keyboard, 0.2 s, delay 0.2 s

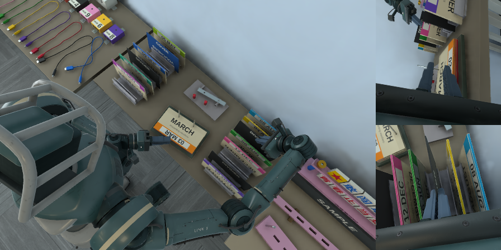R 320 919 258, -36 87 35, 69 0 72, 2. L -44 978 268, 98 14 10, -13 99 -11, 20. Base. Camera 1807, 4 95 32, 100 -4 0

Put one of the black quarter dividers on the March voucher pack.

R> a5 r41 w2 x2 L> d7 r21 w11 k5 q1 j5
